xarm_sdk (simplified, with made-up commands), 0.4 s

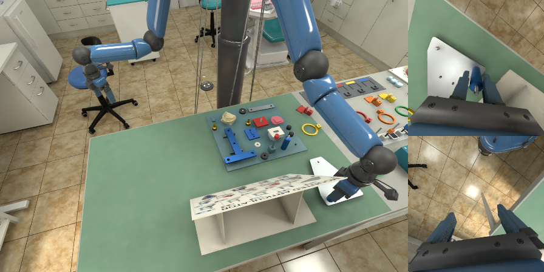R 492 -397 111, 0 0 -100, 0 100 0, 94. L 406 686 69, 0 0 -100, 94 -34 0, 32. Base. Camera 870 462 761, -51 -36 -79, -53 85 -4
right.set_servo_cartesian([492.0, -396.8, 111.2, 180.0, 0.0, 180.0])
right.set_gripper_position(850)
left.set_servo_cartesian([405.6, 685.7, 68.8, -180.0, -0.1, 70.0])
left.set_gripper_position(293)
base.move(0.0, 0.0, 0.0)

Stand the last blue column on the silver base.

right.set_servo_cartesian([491.9, -396.4, 111.6, 180.0, 0.0, 180.0])
left.set_servo_cartesian([405.2, 684.9, 75.2, -180.0, -0.1, 69.8])
left.set_gripper_position(356)
base.move(0.1, -0.1, 0.0)
